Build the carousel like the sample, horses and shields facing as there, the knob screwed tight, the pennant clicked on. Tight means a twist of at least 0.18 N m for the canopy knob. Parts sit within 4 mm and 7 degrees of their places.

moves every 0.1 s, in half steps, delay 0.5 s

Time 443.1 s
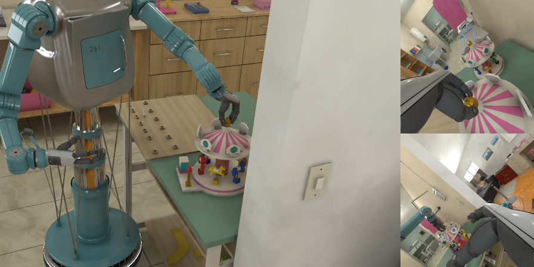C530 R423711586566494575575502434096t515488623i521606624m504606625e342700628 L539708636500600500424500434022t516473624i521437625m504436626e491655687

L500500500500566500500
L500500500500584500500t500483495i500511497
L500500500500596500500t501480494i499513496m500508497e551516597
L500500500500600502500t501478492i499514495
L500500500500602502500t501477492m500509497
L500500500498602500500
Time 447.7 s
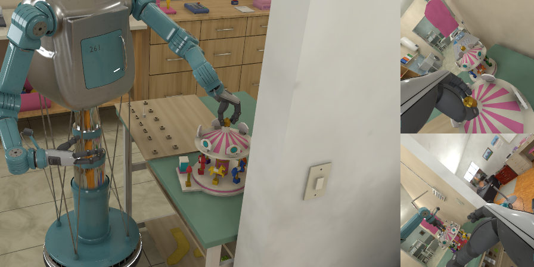C530 R423712586566494575575502434096t515488623i521606624m504606625e342700628 L539708636500600500421500438031t515476625i521430625m504431625e492655688

L500500502500500502500t500494500i500505500m500505500
Li500505500m500505500
Lt500499500i500505500m500505500
Li500506500m500501500
Lt500490498i499505499m500503499
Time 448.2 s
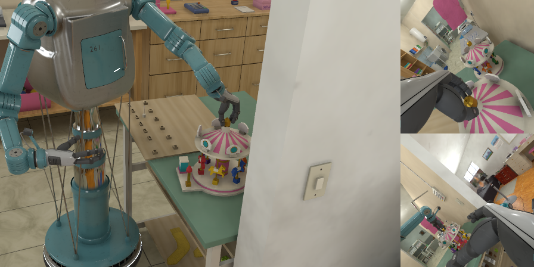C530 R423712586566494575575502434096t515488623i521606624m504606625e342700628 L539708636500600500424500435031t515476625i521430625m504431625e491655687

Lt501480494i499509496m500505497
L500500500500502500500t502476492i499511495m500506497
L500500500500512500500t501482495i499509497m500505498e516502517
L500500502500528500500t501482495i499510497m500506498
L500500502500552500500t500484495i499509497
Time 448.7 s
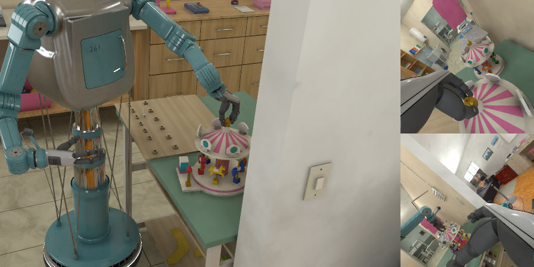C530 R423711586566494575575502434096t515488623i521606624m504606625e342700628 L539708636500600500424500435023t515474625i522437626m504436626e492653687

L500500502500574500500t500481494i500511496
L500500502500590500500t500479493i500512496m501507497
L500500502500598500500t501477492i500513496m501508497
L500500502500602500500i499513496
L502500502500604500500
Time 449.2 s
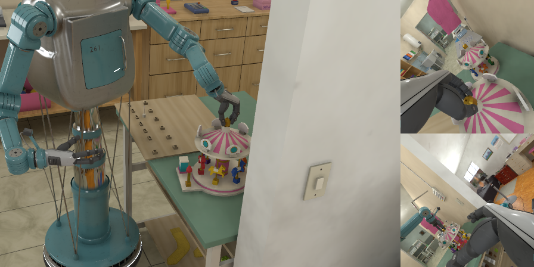C530 R423712586566494575575502434096t515488623i521606624m504606625e342700628 L539708636500600500416500446020t516471624i521436625m504436625e495654691

L502500502500604500500t500477492
L502500502500602500500e523482567
L502500502500600500500
L502500502498598500500
L502500502498594500500
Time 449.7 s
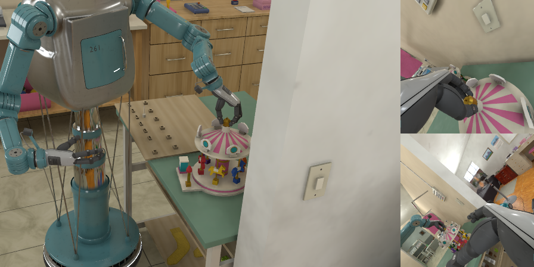C530 R422711586566494575575502434096t515488623i521606624m504606625e342700628 L539708636500600500403500524019t516471624i522438625m504436625e507659713

L504500501498588500500
L504500499498586500500
L504500499500588500500
L506500499500586500500
L503500497498576500500
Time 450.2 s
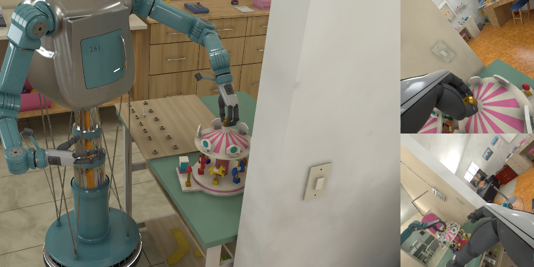C530 R423711586566494575575502434096t515488623i521606624m504606625e342700628 L538709636500600501465499594019t516471624i522438625m504436625e512655728

L503500497498558500500
L502500498498532498500
hold
hold
L500500500500500500500
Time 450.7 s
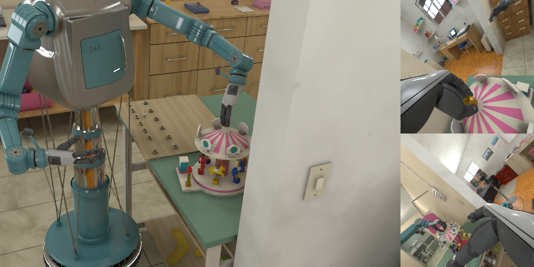C530 R422711586566494575575502434096t515488623i521606624m504606625e342700628 L538709637500600501537499593019t517471624i522437625m504436625e510653715

Lt498477492
hold
hold
L502500498
L500500500
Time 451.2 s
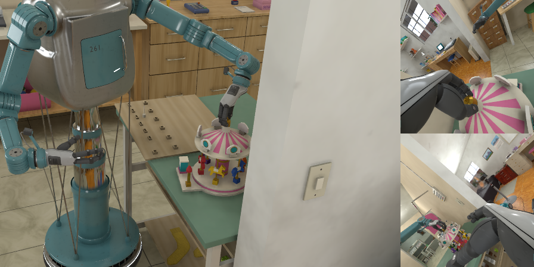C530 R423711586566494575575502434096t515488623i521606624m504606625e342700628 L538709637500600500550500587019t517471624i522438625m504436625e508652710

hold
hold
hold
L503500495500496500500t500486496i499508498m500505498
L505500493500490500500t500498500i500501500m500501500
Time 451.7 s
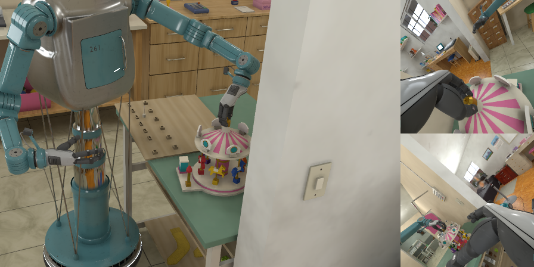C530 R423711586566494575575502434096t515488623i521606624m504606625e342700628 L538709637500600500549500587019t516471624i522438625m504436625e508652710

L505500493500478500500t500501500i500499500m500499500
L505500495500464500500t500501500i500498500m500498500
L503500497500442500500t499500499i500498500m500497500
L502500498500426500500t499501499i500498499m500496500
L498500498500418500500t499502499i500496499
L498500498498414500500i500497500
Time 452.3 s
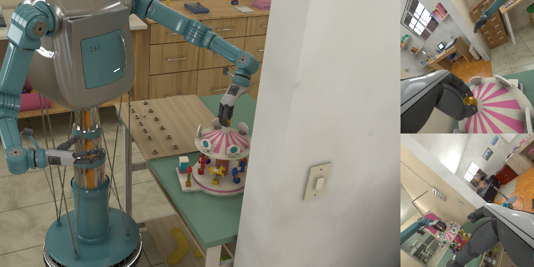C530 R422711586566494575575502434096t515488623i521606624m504606625e342700628 L538708637500600500547500588021t515472625i522437625m504436625e508652711

L500500498498412500500m500499500
L502500498498410500500
L502500498498408500500
L502500498498404500500i499500500
L503498497500400500500
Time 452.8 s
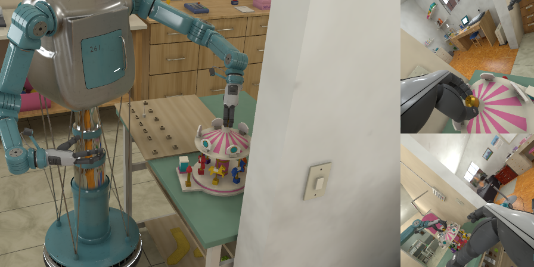C530 R423711586566494575575502434096t515488623i521606624m504606625e342700628 L539708636501600501489499599029t515476624i522433625m504431625e512655727

L504500499500400500500i499499500
L504500499500400500500t500499501
L502500502500400500500
L500500500502400500500e458492403
L500500500502400500500
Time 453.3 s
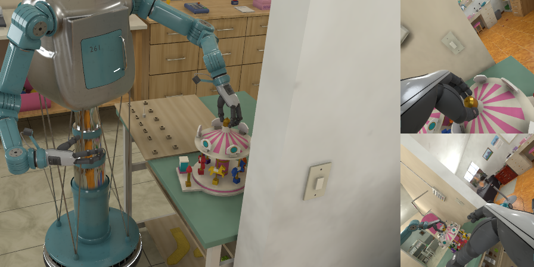C530 R423711586566494575575502434096t515488623i521606624m504606625e342700628 L539708636500600500420500560031t515476624i521431625m504431625e510658722

L500500502502408500500
L498500502502426500500
L498500502502450500500
L500500500500476500500
hold
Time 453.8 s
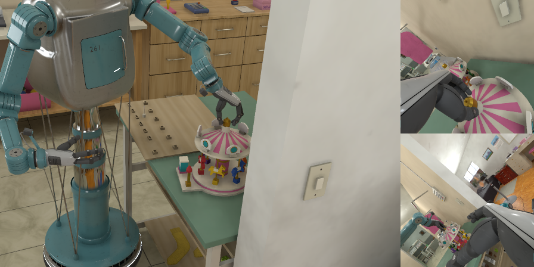C530 R423711586566494575575502434096t515488623i521606624m504606625e342700628 L540708636500600499403500476031t515476625i521430625m504431625e500658700

hold
hold
L498500502t500496500i500503500m500503500
L497500505t500494500i500505500m500505500
Lt500494500m500505500
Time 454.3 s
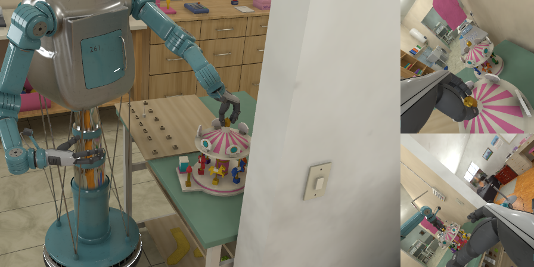C530 R423712586566494575575502434096t515488623i521606624m504606625e342700628 L539708636500600500425500434030t515476625i521430625m504431625e491653686

Lt500499500i500505500m500505500
Lt500499499i500505500m500503500
Lt500496499i500501500m500501500
Lt501486496i500505498m500503498
Lt501477493i500510496m500505497
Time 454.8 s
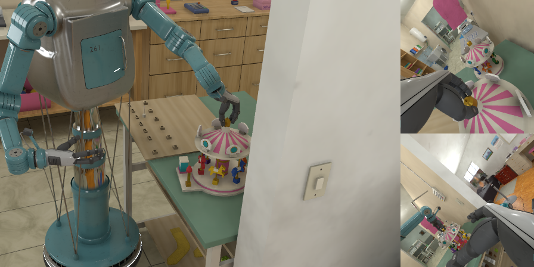C530 R423712586566494575575502434096t515488623i521606624m504606625e342700628 L539708636500600500424500434025t515473625i521434625m504434625e492654687

Lt502472491i499514495m500508497
L500500502t502474491i499514495m500508497
hold
L500500502500502500500t501475491e507494505
L500500502502514500500
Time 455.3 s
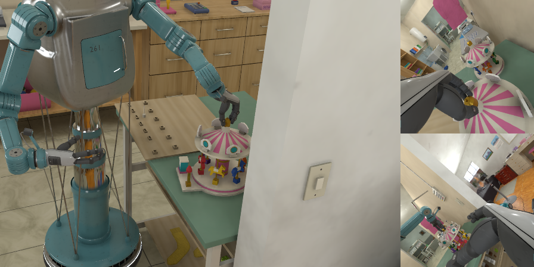C530 R423712586566494575575502434096t515488623i521606624m504606625e342700628 L539708636500600500424500434021t516472625i521436625m504436625e492654687

L500500502500530500500
L500500502500552500500
L500500502500572500500
L500500502500590500500
L500500502500600500500
